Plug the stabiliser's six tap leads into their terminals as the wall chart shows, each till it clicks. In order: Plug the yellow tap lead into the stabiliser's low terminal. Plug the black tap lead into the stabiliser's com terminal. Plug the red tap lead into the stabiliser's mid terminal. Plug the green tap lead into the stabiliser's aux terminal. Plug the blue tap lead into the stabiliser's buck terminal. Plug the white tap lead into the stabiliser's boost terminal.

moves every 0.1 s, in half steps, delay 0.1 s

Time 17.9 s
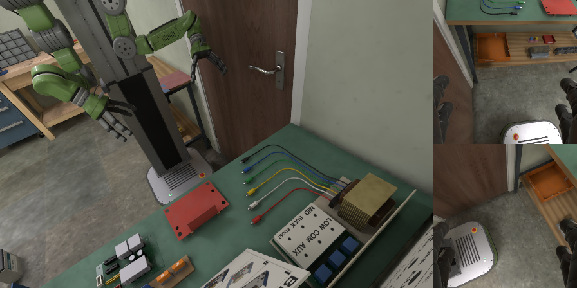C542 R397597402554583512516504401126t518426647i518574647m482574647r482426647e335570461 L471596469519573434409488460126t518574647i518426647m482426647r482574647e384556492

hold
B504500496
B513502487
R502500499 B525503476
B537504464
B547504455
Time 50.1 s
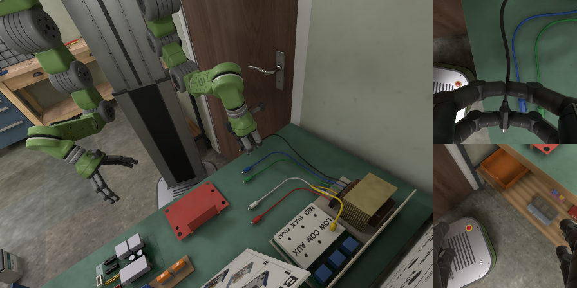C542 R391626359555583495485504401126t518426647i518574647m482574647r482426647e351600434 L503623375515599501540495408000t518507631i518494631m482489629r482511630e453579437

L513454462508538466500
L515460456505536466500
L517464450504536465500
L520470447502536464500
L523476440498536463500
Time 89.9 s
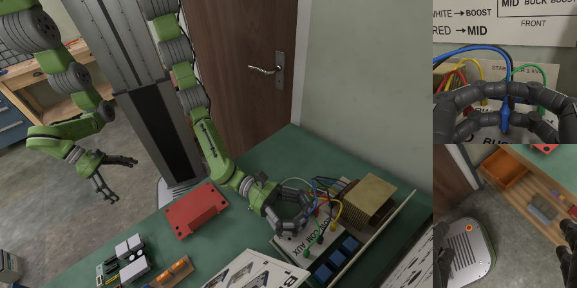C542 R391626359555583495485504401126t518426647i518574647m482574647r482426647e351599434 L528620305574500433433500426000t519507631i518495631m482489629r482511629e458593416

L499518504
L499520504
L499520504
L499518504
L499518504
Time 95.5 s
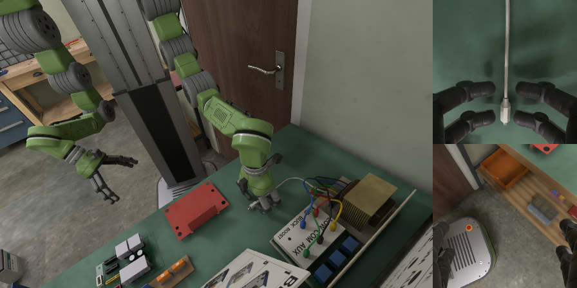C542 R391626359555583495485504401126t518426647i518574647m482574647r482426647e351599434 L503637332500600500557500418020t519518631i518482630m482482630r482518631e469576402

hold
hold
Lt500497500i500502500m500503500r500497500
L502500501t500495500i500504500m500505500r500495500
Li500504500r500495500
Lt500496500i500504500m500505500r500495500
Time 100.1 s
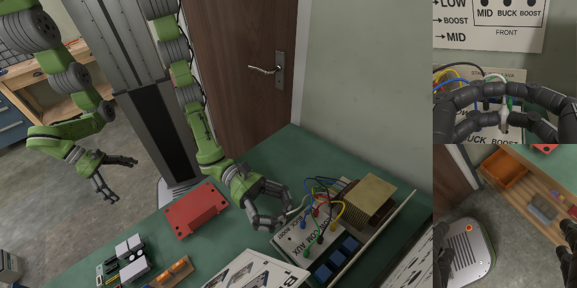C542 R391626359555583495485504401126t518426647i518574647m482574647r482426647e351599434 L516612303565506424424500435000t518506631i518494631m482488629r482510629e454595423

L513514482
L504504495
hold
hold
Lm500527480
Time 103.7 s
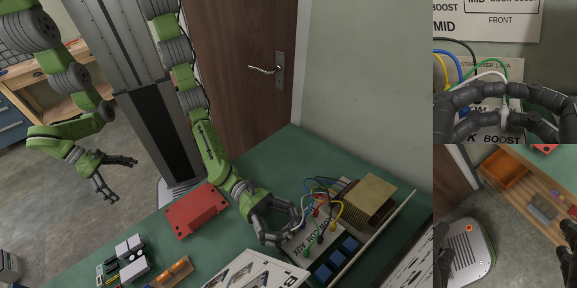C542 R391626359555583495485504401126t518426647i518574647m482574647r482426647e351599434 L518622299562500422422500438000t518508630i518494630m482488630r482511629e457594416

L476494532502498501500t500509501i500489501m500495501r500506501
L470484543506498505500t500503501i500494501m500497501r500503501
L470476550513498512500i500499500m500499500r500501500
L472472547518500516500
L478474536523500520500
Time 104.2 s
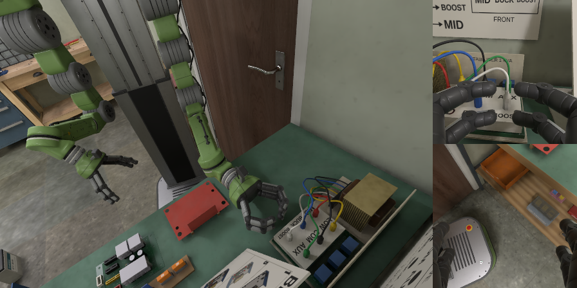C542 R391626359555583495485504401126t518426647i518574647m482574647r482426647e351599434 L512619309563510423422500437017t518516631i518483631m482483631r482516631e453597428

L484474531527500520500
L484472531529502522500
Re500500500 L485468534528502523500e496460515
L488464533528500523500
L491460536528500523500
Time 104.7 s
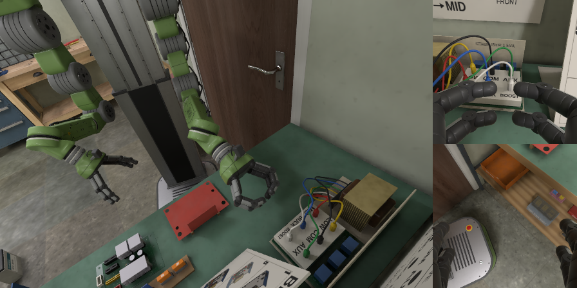C542 R391626358555583495485504401126t518426647i518574647m482574647r482426647e351599434 L508613317558537428422500438017t518516631i518484630m482484631r482516631e450589437

L492460534528500523500
L494464528524500518500
L496472522519500514500
L499482514511498508500
L501494506505498504500
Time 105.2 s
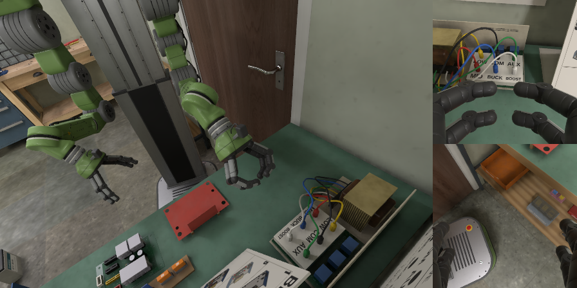C542 R391626359555583495485504401126t518426647i518574647m482574647r482426647e351599434 L505604325548563439421500438017t518516631i518484630m482484631r482516631e451582435

L502498501
hold
L500498503
hold
hold
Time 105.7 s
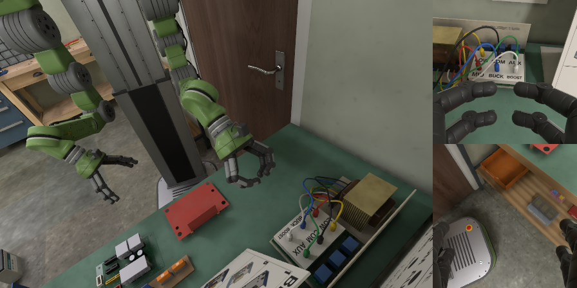C542 R391626359555583495485504401126t518426647i518574647m482574647r482426647e351599434 L505604326548564440422500438017t518516631i518484630m482484631r482516631e451581434

hold
hold
hold
hold
hold
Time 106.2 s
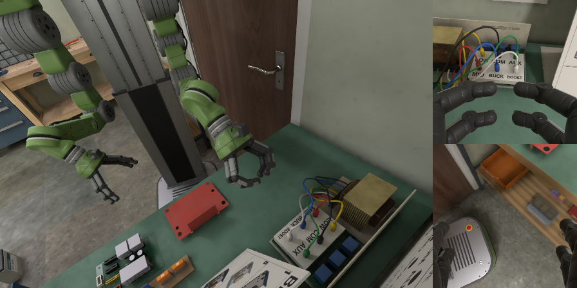C542 R391626359555583495485504401126t518426647i518574647m482574647r482426647e351599434 L505604326548564440422500438017t518516631i518484630m482484631r482516631e451581434

done
